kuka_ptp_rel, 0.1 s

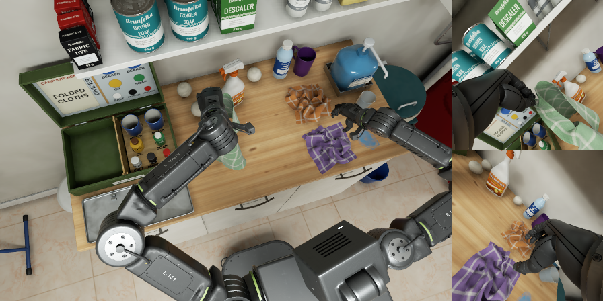R joints 98 82 -95 120 71 -59 35, 492 -329 1101, 4 1 -100, 99 14 4, 53, tips 13 7 105, 18 72 106, 3 72 105, -11 73 102, -24 74 92. L joints 130 41 -98 106 74 -69 63, 554 104 1342, 34 -5 -94, -93 13 -34, 0, tips 13 -34 105, 18 -43 106, 4 -35 104, -10 -38 102, -23 -40 92. Torso joints 795. Base. Camera 141 207 2077, 35 -12 -93, -29 -96 1

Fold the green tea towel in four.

R: GRIP(52.8)
L: GRIP(0.5)
